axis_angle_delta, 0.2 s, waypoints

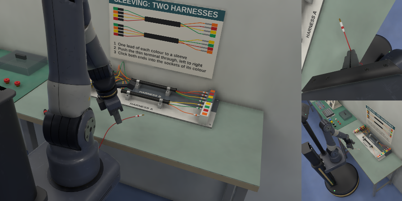R 307 5 64, 20 -18 -96, -66 -75 0, 1. Base. Camera -380 -430 691, 76 34 -55, 44 -89 6

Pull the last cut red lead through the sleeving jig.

position: 1.7 6.5 1.1; rotation: 0.02 -0.37 0.93 2.7; gripper: 0.0
base: 0.0 0.0 0.0
